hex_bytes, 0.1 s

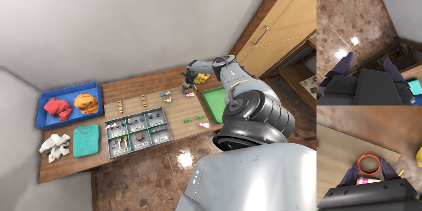R 246 908 586, 0 100 0, 69 0 72, 64. L -316 752 -343, 0 100 0, -87 0 49, 94. Base. Camera 931, 0 90 43, 100 0 0

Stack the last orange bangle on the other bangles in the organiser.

8097F775A800800800623800800800800800800000800800800
